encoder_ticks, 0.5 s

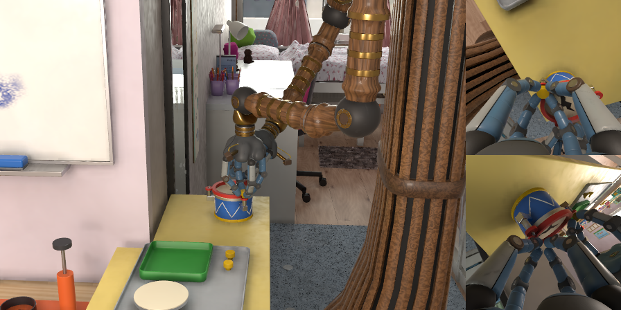R joints -92 -51 26 92 29 10 -1, 418 -140 120, 48 68 -56, 33 45 83, 11, tips 0 -15 179, 16 0 178, 0 15 179, -16 0 178. L joints -51 -6 8 95 0 -90 -111, 384 -19 113, 0 0 -100, 90 44 0, 20, tips 0 20 178, 21 0 178, 0 -20 178, -19 0 177. Torso joints 670. Camera 209 1738 829, 11 -94 -32, -99 -12 0
1002,1466,2341,3095,2380,2157,2041,11,0,-15,179,16,0,178,0,15,179,-16,0,178,1464,1983,2140,3130,2050,1026,790,20,0,20,178,21,0,178,0,-20,178,-19,0,177,670

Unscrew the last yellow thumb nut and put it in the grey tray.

1001,1466,2341,3092,2380,2158,2041,17,0,-21,182,16,0,178,0,16,178,-16,0,179,1521,1982,2087,3133,2044,1025,1412,5,0,5,169,-2,-1,164,-1,4,163,2,1,164,670
